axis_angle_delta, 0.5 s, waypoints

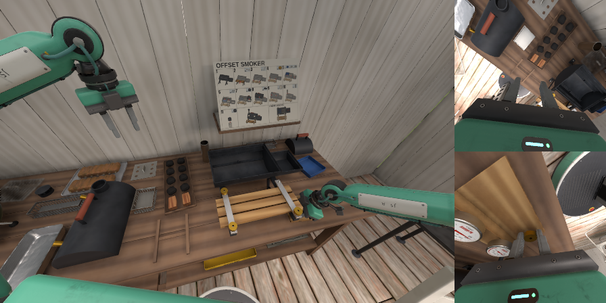R 495 -254 25, 2 42 -91, -100 6 1, 27. L 478 337 437, 0 0 -100, 76 -65 -1, 42. Base. Head 6 41. Camera 139 9 677, 75 8 -66, 10 -99 0

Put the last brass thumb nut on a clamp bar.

right position: 3.1 -2.3 11.4; rotation: 0.00 -0.02 1.00 22.2; gripper: 0.0
left position: 0.0 0.0 0.0
base: 0.0 0.0 0.0
head: -0.1 0.0
